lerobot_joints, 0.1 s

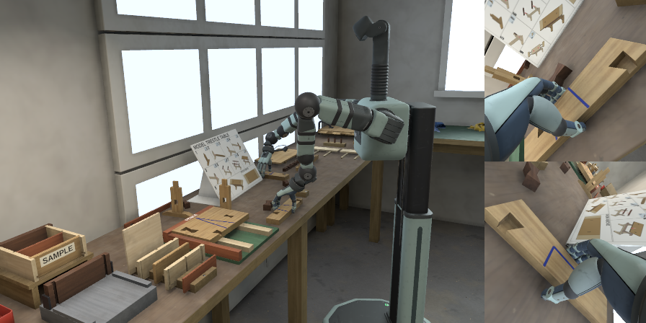R joints 98 48 15 54 -23 -51 -91, 525 -423 14, -1 0 -100, 45 89 0, 70, tips 13 -1 104, 18 85 105, 3 78 105, -11 82 102. L joints 114 11 22 123 8 41 -28, 430 92 14, 1 0 -100, -92 40 -1, 50, tips 13 -8 105, 18 -70 106, 3 -70 106, -11 -71 102. Torso joints 797. Base. Camera 450 1702 642, 9 -96 -25, -100 -9 -4
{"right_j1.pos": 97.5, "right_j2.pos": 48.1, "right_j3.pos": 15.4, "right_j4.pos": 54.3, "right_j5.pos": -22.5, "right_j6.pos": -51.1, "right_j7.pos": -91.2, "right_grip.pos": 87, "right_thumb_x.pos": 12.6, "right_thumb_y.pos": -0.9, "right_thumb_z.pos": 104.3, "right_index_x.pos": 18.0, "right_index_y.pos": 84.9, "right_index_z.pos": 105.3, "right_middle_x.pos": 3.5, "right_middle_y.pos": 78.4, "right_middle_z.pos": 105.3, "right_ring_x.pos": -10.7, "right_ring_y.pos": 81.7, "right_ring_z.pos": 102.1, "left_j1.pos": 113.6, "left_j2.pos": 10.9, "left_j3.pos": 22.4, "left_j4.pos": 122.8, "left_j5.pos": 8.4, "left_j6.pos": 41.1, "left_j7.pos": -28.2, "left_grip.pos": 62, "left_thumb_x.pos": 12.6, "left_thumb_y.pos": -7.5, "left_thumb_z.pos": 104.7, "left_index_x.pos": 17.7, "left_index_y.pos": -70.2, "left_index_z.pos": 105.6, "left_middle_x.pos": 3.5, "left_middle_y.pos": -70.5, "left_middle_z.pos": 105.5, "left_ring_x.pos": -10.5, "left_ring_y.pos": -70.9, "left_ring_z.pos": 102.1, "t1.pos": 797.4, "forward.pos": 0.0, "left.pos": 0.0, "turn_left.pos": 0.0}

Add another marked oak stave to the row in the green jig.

{"right_j1.pos": 97.5, "right_j2.pos": 48.1, "right_j3.pos": 15.4, "right_j4.pos": 54.3, "right_j5.pos": -22.5, "right_j6.pos": -51.1, "right_j7.pos": -91.2, "right_grip.pos": 81, "right_thumb_x.pos": 12.6, "right_thumb_y.pos": 5.1, "right_thumb_z.pos": 104.3, "right_index_x.pos": 18.0, "right_index_y.pos": 84.1, "right_index_z.pos": 105.2, "right_middle_x.pos": 3.0, "right_middle_y.pos": 79.1, "right_middle_z.pos": 105.3, "right_ring_x.pos": -10.7, "right_ring_y.pos": 82.2, "right_ring_z.pos": 102.1, "left_j1.pos": 113.6, "left_j2.pos": 10.9, "left_j3.pos": 22.4, "left_j4.pos": 122.8, "left_j5.pos": 8.3, "left_j6.pos": 41.1, "left_j7.pos": -28.2, "left_grip.pos": 43, "left_thumb_x.pos": 15.4, "left_thumb_y.pos": -39.3, "left_thumb_z.pos": 97.5, "left_index_x.pos": 16.8, "left_index_y.pos": -52.7, "left_index_z.pos": 102.6, "left_middle_x.pos": 3.5, "left_middle_y.pos": -60.8, "left_middle_z.pos": 103.5, "left_ring_x.pos": -10.5, "left_ring_y.pos": -65.9, "left_ring_z.pos": 102.1, "t1.pos": 797.4, "forward.pos": 0.0, "left.pos": 0.0, "turn_left.pos": 0.0}
